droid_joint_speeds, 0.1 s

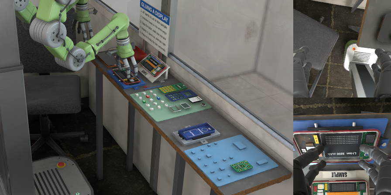R joints -24 -23 49 84 132 125 69, 435 -60 33, 18 0 -98, 0 100 0, 71, tips 19 -44 146, 18 43 146, -18 44 146, -18 -44 146. L joints 23 -38 65 88 64 -153 138, 352 314 78, 0 0 -100, 12 -99 0, 126, tips 18 74 147, 18 -74 147, -18 -74 147, -18 74 147. Torso joints 736. Base. Camera -406 -1742 961, 43 76 -49, 88 -47 5

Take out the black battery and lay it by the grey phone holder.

[0.00, 0.00, 0.00, 0.00, 0.00, 0.00, 0.00, 0.58, 0.000, 0.047, 0.000, 0.000, -0.046, 0.000, 0.000, -0.047, 0.000, 0.000, 0.047, 0.000, 0.00, 0.00, 0.00, 0.00, 0.00, 0.00, 0.00, 0.00, 0.000, 0.000, 0.000, 0.000, 0.000, 0.000, 0.000, 0.000, 0.000, 0.000, 0.000, 0.000, 0.000, 0.000, 0.000, 0.00]
